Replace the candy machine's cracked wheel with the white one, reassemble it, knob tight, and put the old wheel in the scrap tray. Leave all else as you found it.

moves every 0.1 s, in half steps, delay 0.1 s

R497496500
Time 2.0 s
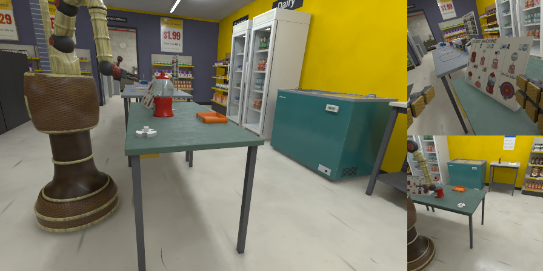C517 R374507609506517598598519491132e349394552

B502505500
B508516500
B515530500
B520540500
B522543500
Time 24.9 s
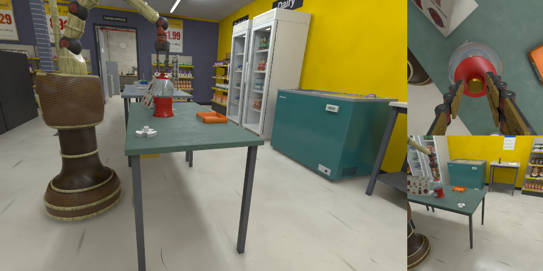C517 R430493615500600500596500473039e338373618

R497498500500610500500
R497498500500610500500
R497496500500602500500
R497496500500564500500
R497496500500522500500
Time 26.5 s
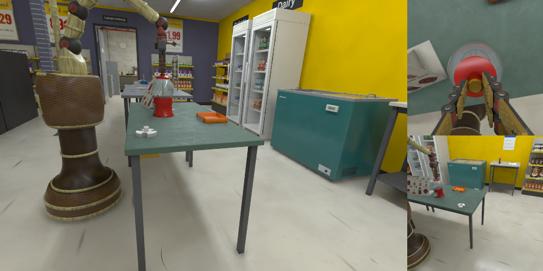C517 R430493615500600500517500401026e338373618

hold
hold
R497496500500452500500
R497496500500406500500
R497496500498390499500
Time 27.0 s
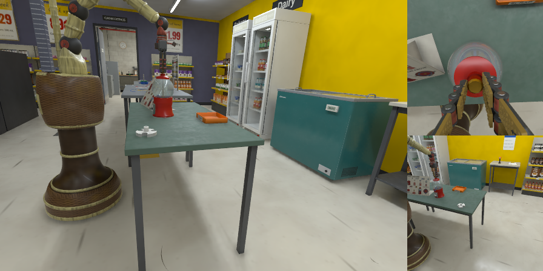C517 R430493615500600500541500409026e338373618

R497496500500390497500
R497496500501390498500
R496496502500390500500
R496496502498390499500
R496496502501390498500
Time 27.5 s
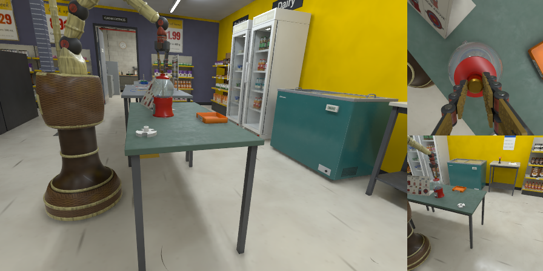C517 R430493615500600500599500489026e338373618

R496496502501390498500
R494496500501390498500
R494496500501390498500
R494496500501390498500
R494496500501390498500
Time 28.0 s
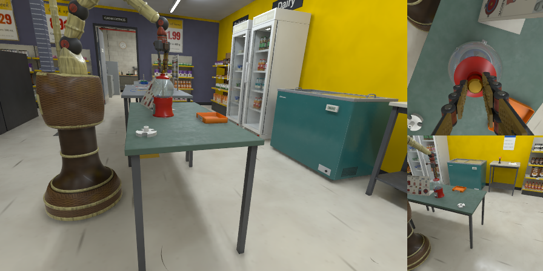C517 R430493615500600500559500581026e338373618

R493496502501390498500
R493496502501390498500
R494496500500390500500
R494496500500390500500
R493496499500390500500
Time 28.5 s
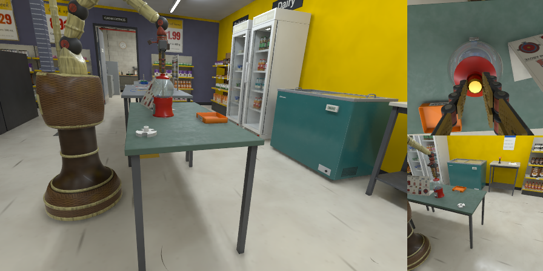C517 R430493615501600500460500591026e338373618

R493496499499390502500
R493496499499390502500
R493496499500390500500
R493496499500390500500
R494496498498390499500
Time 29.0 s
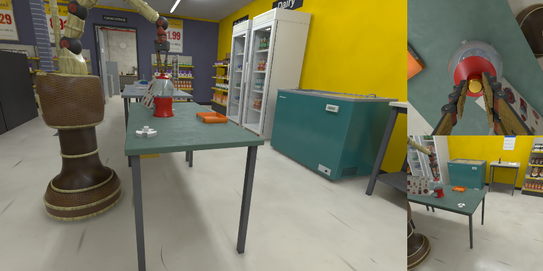C517 R430493615500600501401500511026e338373618

R494496498498390499500
R494496498498390499500
R496496499498390499500
R496496499500390500500
R496496499500398500513
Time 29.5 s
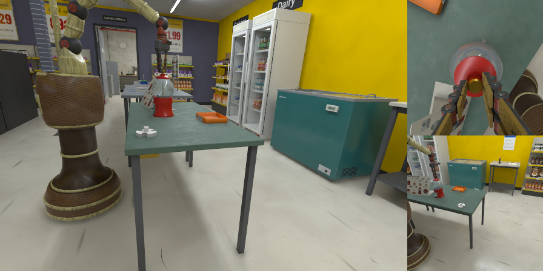C517 R430493615500600500441500419026e338373618

R496496499498436499500
hold
R496496499500498500500
hold
R499496502501500498500
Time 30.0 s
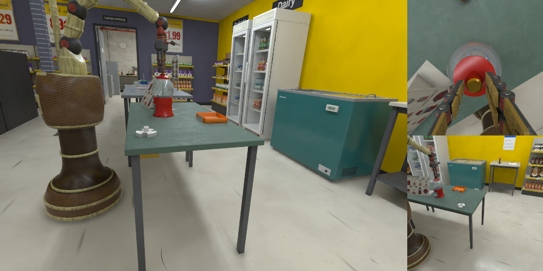C517 R430493615500600500476500403039e338373618

hold
R497494500500500500500
hold
R497496500
hold
R497496500500508500500
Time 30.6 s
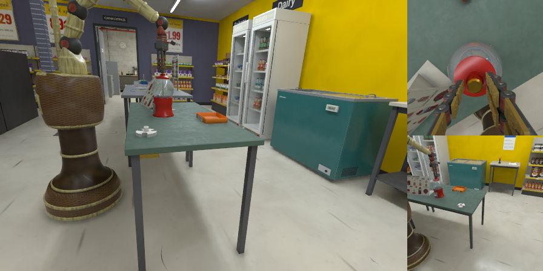C517 R430493615500600500476500403039e338373618

R497496500500546500500
R497496500500588500500
R496496502500606500500
R497496500500610500500
R497496500500610500500
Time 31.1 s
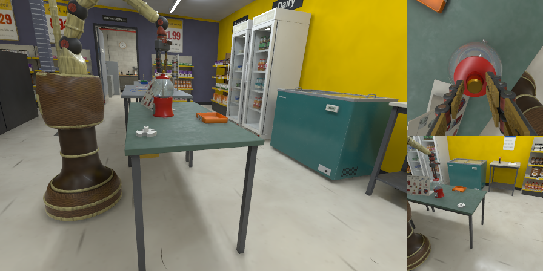C517 R430493615500600500429500430039e338373618

R497496500500610500500
R497498500499610502500
R497498500499610502500
R497496500500610500500
R496496502500610500500
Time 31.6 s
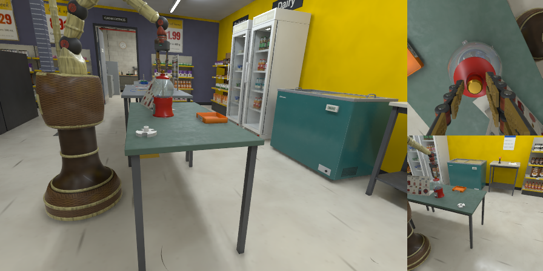C517 R430493615500600500404500527039e338373618

R494496500500610500500
R497496500500610500500
R497496500500610500500
R497498500500610500500
R496496502500610500500
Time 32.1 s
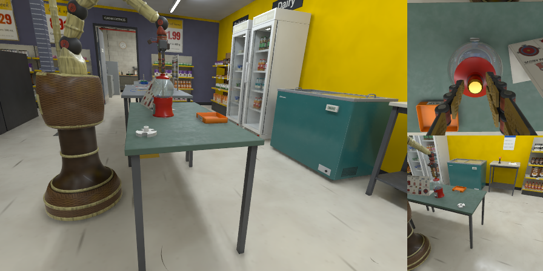C517 R430493615500600500475500597039e338373618

R496496502500610500500
R497496500500610500500
R497496500500610500500
R497496500500610500500
R494496500500610500500
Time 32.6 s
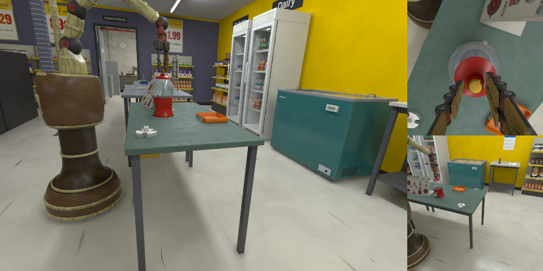C517 R430493615500600499572500570039e338373618

R494496500501610498500
R497496500501610498500
R497498500500608500500
R497498500500608500500
R497496500500610500500
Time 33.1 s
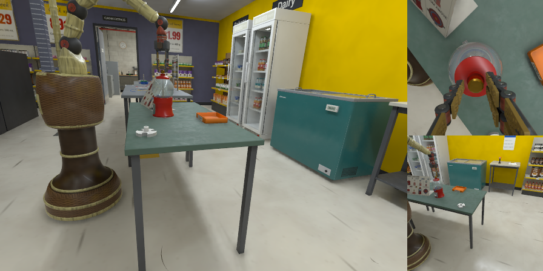C517 R430493615500600500596500473039e338373618

R497494500500610500500
R497496500500610500500
R496498502500602500500
R496496502500564500500
R497496500500522500500
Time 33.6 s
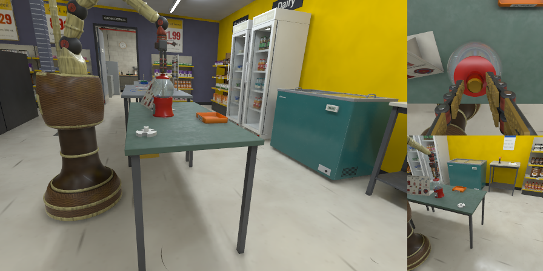C517 R430493615500600500527500404039e338374618

hold
R497496500500500500476
hold
hold
hold
hold
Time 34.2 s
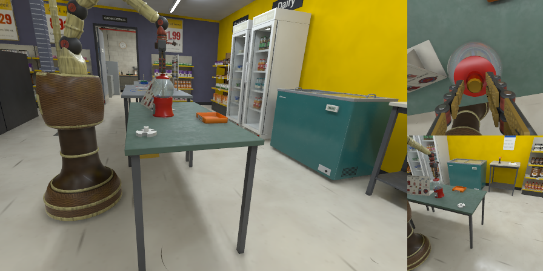C517 R430493615500600500517500402037e338374618

hold
hold
hold
hold
hold
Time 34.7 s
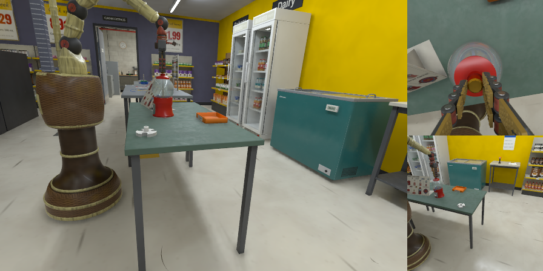C517 R430493615500600500517500402026e338374618

hold
hold
R497496500500452500500
R497496500501406498500
R497496500501392498500
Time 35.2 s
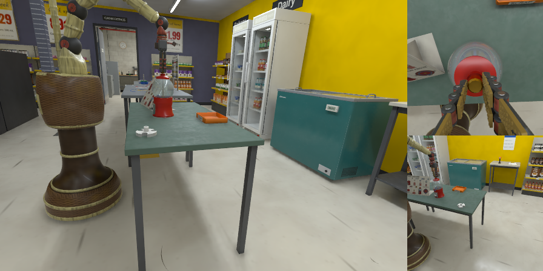C517 R430493615500600500541500409026e338374618

R497496500500390497500
R497496500498390499500
R496496502500390500500
R496496502501390498500
R496496502501390498500
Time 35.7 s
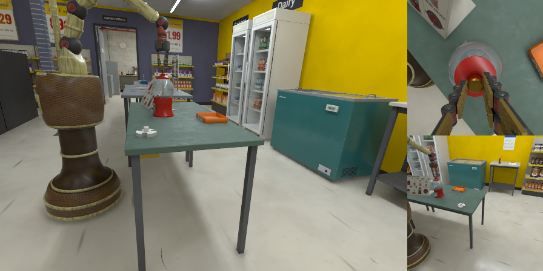C517 R430493615500600500599500489026e338374618

R496496502501390498500
R495496503500390497500
R495496503500390497500
R493496502500390500500
R493496502502390501500
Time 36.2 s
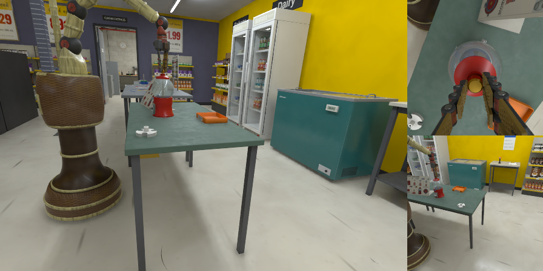C517 R430493615501600499559500581026e337373618

R493496502502390501500
R493496502500390500500
R493496502500390500500
R492496501500390500500
R493496499499390502500
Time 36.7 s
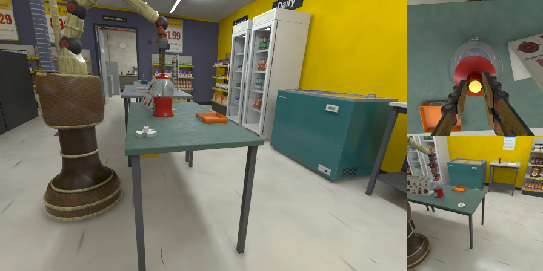C517 R430493615501600500460500592026e337373618

R493496499499390502500
R493496499499390502500
R493496499500390500500
R493496499500390500500
R494496498500390500500
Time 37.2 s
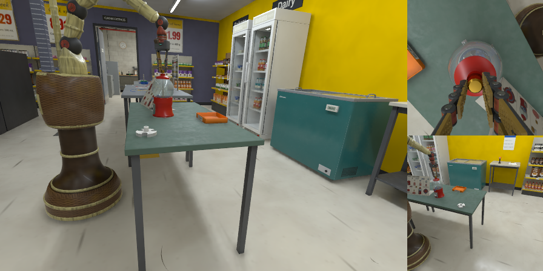C517 R430493615501600501401501511026e337373618

R494496498498390499500
R494496498498390499500
R494496498498388499500
R496496499498390499500
R496496499498398499513
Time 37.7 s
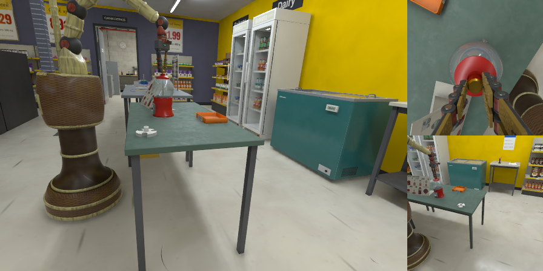C517 R430493615500600500441500419026e337374618

R496496499500436500500
R496496499500478500500
hold
R497496500498500499500
hold
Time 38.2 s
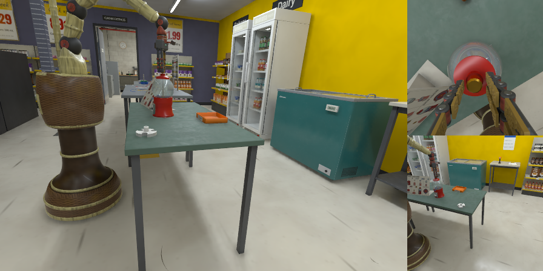C517 R430493615500600500476500403039e337374618

hold
hold
R497496500500546500500
R497496500500594500500
R497496500500610500500
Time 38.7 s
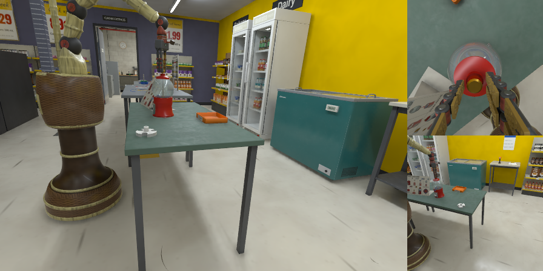C517 R430493615500600500454500411039e337374618

R496496502500610500500
R496496502500610500500
R497498500500610500500
R497496500500610500500
R497496500500610500500
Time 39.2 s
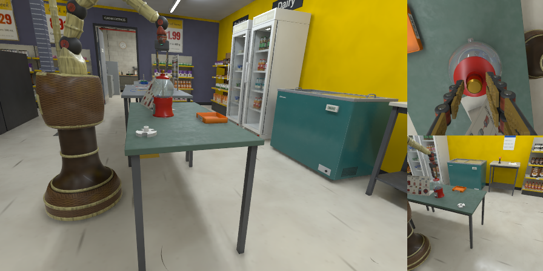C517 R430493615500600500400500496039e337374618

R497496500500610500500
R497496500500610500500
R497496500500610500500
R497496500500610500500
R497496500500610500500
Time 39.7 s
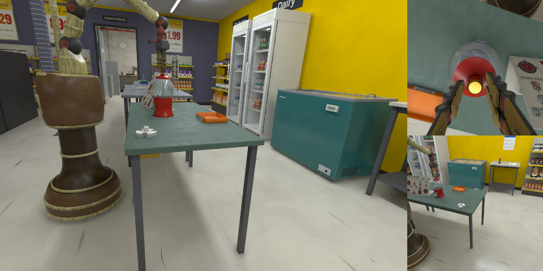C517 R430493615500600500447500585039e337374618

R496496502502610501500
R496496502502610501500
R496496499500608500500
R496496499500608500500
R497496500500610500500
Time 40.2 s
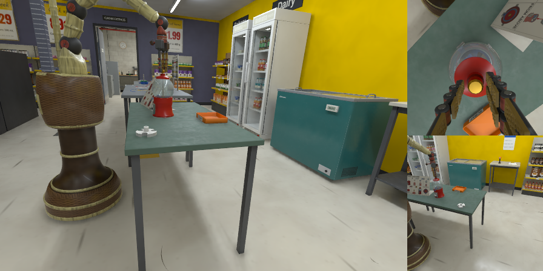C517 R430493615500600500546500589039e337374618

R497496500500610500500
R497496500500610500500
R496496502500610500500
R496496502500610500500
R497496500500610500500
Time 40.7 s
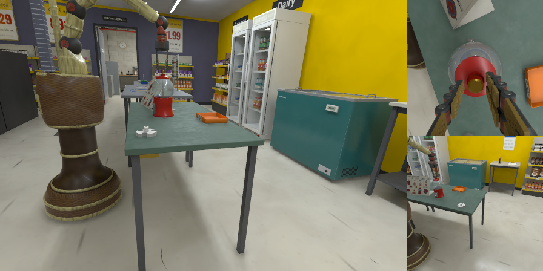C517 R430493615500600500600500504039e337374618

R497496500500610500500
R497496500500610500500
R497496500500610500500
R497496500500610500500
R496498502500602500500
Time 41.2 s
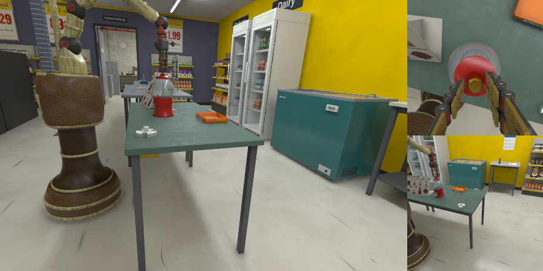C517 R430492615500600500554500416039e337374618

R496498502500564500500
hold
hold
R497496500500500500476
hold
hold
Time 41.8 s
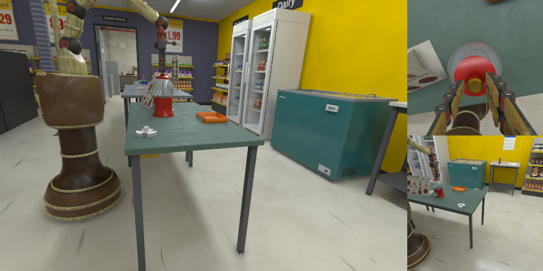C517 R430493615500600500517500401039e337374618

hold
hold
hold
hold
hold
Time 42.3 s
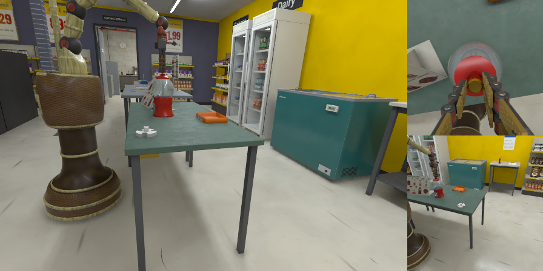C517 R430493615500600500517500402027e337374618

hold
hold
hold
hold
R497490500
R497486500500492500500
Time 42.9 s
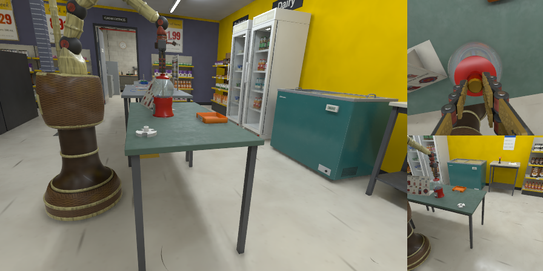C517 R430493615500600500517500402026e337374618

R497486500500454500500
R497484500500412497500
R497484500500394497500
R497486500501392498500
R497486500501390498500
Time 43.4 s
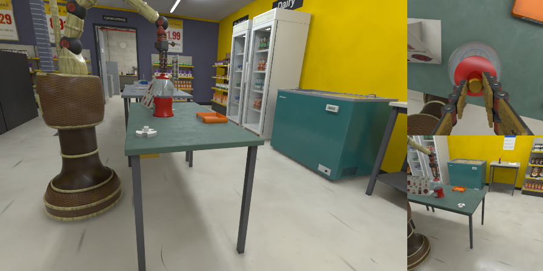C517 R430493615500600500566500425026e337374618

R497486500500390497500
R496486502500390497500
R496486502500390500500
R496486502500390500500
R496486502501392498500
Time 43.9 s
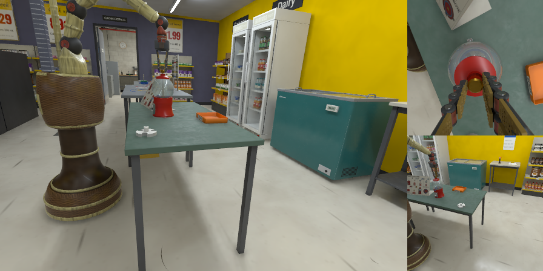C517 R430493615500600500598500520026e337374618

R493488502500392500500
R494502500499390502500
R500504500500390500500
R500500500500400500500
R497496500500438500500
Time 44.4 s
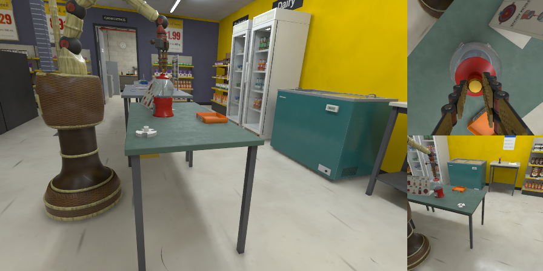C517 R430491615500600500533500594026e337374618

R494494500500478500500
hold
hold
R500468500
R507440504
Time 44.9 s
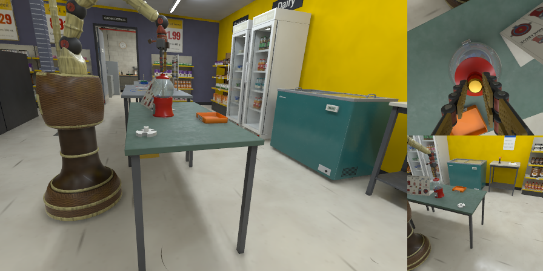C517 R430491615500600500506500600026e337374618

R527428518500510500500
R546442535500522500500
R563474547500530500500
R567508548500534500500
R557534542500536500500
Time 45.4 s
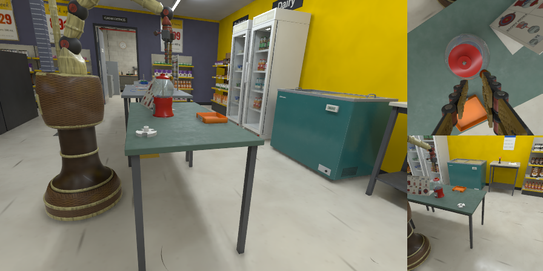C517 R440478621500600500520500598022e340375620

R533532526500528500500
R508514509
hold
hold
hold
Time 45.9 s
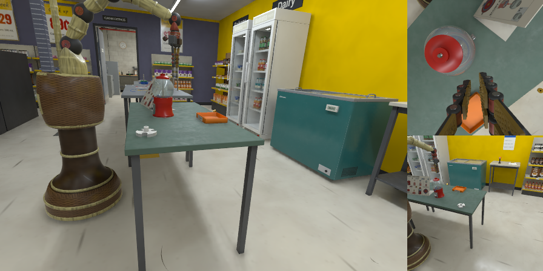C517 R448483627500600500538500593015e348381623

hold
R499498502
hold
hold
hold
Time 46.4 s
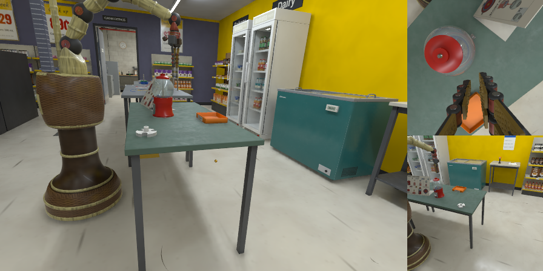C517 R448484627500600500538500593015e349381623

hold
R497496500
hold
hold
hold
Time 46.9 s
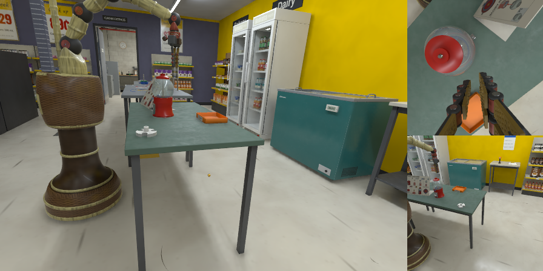C517 R448484627500600500538500593015e348381623

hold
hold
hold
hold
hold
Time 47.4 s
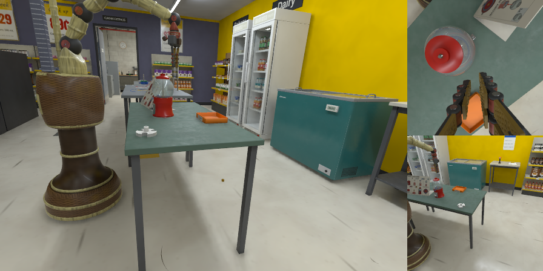C517 R448483627500600500538500593015e348381623

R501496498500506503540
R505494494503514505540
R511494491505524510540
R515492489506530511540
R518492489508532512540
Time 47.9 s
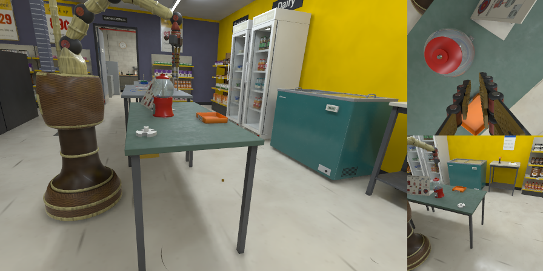C517 R450483626496600502547500588015e352384622

R518490489508532512540
R515492489509534511540
R515492489511534509540
R518492489512532511540
R518492489513532509540
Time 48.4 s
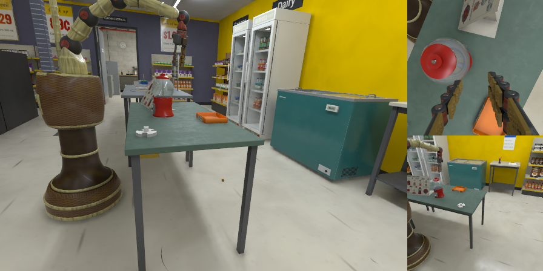C517 R456482623487598513572500569051e361392617

R518494489512534508540
R518490489512534508540
R516490490513532506540
R516492490514532505538
R518492489514534505500
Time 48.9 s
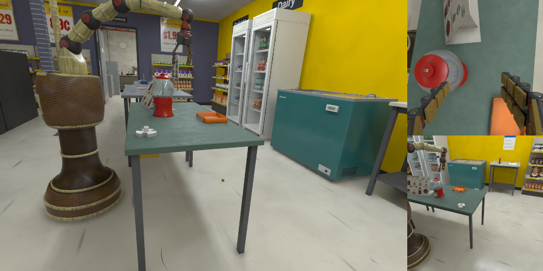C517 R462480620486595529590500544095e367400610

R518490489514534505500
R518492489516532503500
R519490490516532500500
R519490490516534500500
R518490489516534500500
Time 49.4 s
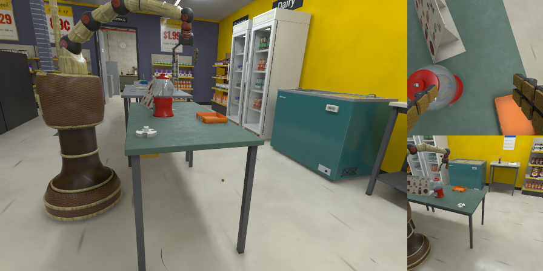C517 R468479617494589545599500514124e369404604

R516492488514532499500
R515492489513528498500
R511492494510522498500
R507494495507514498500
hold
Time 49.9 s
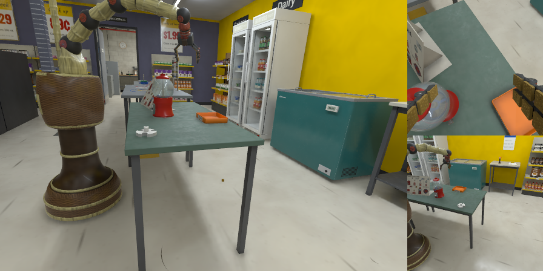C517 R473478614508583556599500486124e366402599

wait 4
R494496500
hold
hold
R496494502
hold
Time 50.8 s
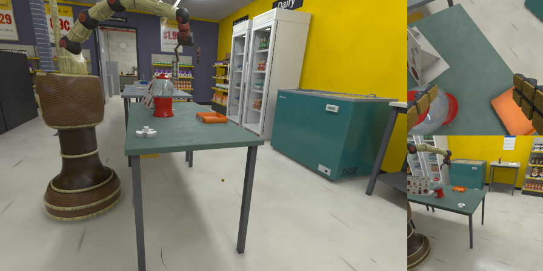C517 R473478613510582557599500483124e366401598

R494496498500502500508
R489494479500508500500
R483490453497514500500
R475484425497522500500
R470480407497528500500
